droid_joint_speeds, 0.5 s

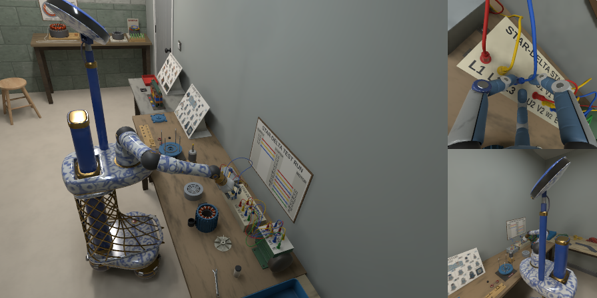R joints 84 77 69 83 -71 33 70, 590 -401 99, 62 -4 -79, 15 -97 17, 24, tips 0 -20 147, 17 10 147, -17 10 147. Torso joints 587. Base. Camera -87 -1426 1302, 39 71 -59, 91 -40 11

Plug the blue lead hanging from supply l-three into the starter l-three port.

[-0.87, 0.05, -0.19, -1.36, 0.33, 1.33, -0.50, 0.84, 0.000, 0.000, 0.000, -0.002, -0.001, 0.000, 0.000, 0.000, 0.000, 0.000, 0.000, 0.000, 0.000]
